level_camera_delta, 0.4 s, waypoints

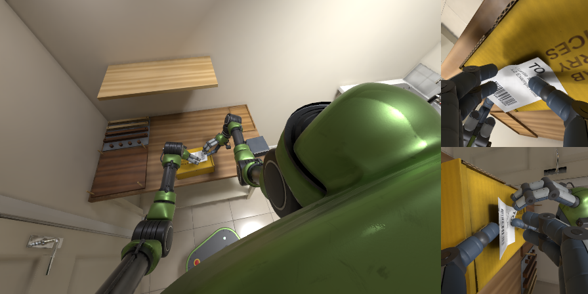R -79 795 492, -76 34 -55, -32 -94 -13, 27, tips 0 -27 147, 12 17 147, -12 17 146. L -152 815 456, 48 87 15, -75 32 58, 36, tips 0 25 145, 12 -28 146, -12 -28 147. Base. Head -37 56. Camera 919, 0 83 55, 100 0 0

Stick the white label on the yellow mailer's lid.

R519501507500500499491t500508498i500500500m500500500 L499512495497500499524t500525503i500500500m500500500 B500500500
